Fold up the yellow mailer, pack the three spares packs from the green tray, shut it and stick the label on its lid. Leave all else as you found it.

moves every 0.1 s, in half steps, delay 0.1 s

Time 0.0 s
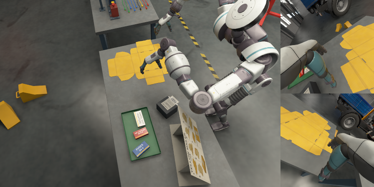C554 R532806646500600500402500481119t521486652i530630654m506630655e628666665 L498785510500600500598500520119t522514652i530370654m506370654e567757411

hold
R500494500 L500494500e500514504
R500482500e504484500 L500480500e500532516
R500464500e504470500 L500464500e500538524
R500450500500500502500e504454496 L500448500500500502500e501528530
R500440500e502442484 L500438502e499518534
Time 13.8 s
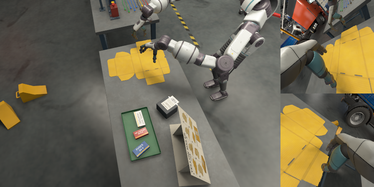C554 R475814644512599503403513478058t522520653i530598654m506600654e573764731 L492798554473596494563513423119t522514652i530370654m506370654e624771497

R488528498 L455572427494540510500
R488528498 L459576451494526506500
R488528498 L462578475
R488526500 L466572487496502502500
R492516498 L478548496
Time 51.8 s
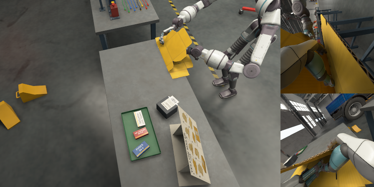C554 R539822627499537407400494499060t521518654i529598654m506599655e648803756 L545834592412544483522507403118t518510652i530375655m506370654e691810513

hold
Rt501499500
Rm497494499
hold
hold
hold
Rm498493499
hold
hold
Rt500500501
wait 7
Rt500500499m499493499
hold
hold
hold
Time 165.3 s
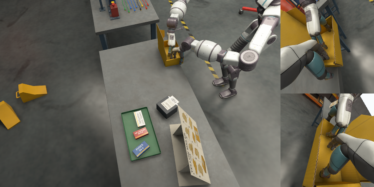C554 R544833608487599501489499401102t520496653i529620654m506618654e600763733 L555828569494598479560487421055t522485653i530415654m506404654e660759492

L490512490510484500500e512504492
L492512488510494500500e512504494
L494512488512510498500
L496512488512534496500
L500514490512556496500
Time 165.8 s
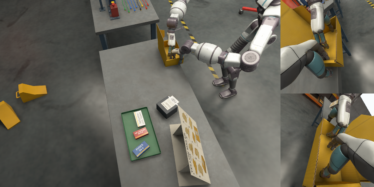C554 R544833608487599501489499401102t520497653i529620654m506618654e600763733 L554829568495599489561494421046t522477653i530416654m506404654e663760491

L502512492512566496500
L502510494510564496500i500503499
L500506496506540498500t500499500i500505499m500501500
L498504498502516498500t500494499i500510498m500505499
Lt500493499m500505499
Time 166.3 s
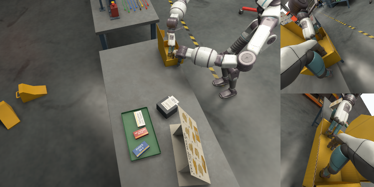C554 R544833608487599501489499401102t520496653i530620654m506618654e600763733 L554830567494600499520501402046t522477653i530413655m506407654e659764495

L498502498t500493499i500511498m500505499
Lt500494499i500512498m500504500
Lt500494499i500513498m500504500
Lt500494499i500514497m500504500
Lt500494499i500516497m500504500
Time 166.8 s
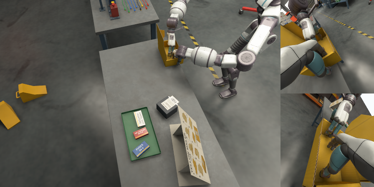C554 R544833608487599501489499401102t520496653i530620654m506618654e600763733 L554830568494600499520500402031t522466652i530416655m506414654e659764495

Lt500494499i500516496m500504499
Lt501495499i500517496m500504499
Lt501496499
Lt501495499i500517495m500503499
Li500517495
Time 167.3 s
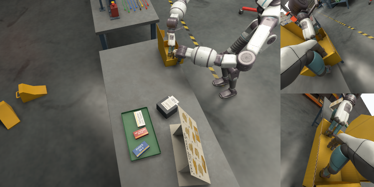C554 R544833608487599501489499401102t520497653i530620654m506618654e600763733 L554830568494600499520501402023t522461651i530418655m506417653e658764495

Lt500494498i500518495m500503499
Lt500493498m500504499
Lt501492498i500519494
Li499520494
Lt501491498m500504499
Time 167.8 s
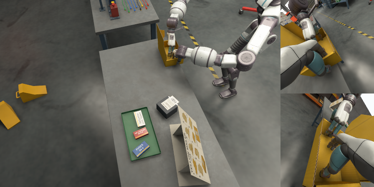C554 R544833608487599501489499401102t520497653i530620654m506618654e600763733 L554830568494600499520501402021t522460651i530419655m506418653e658764495

L500504492t501487497i499523494m500507499
Lt501486496i500522494
Lt501485496i500522493m500506499
Lt502484495i500522493m500506499
Lt502483494m500506498
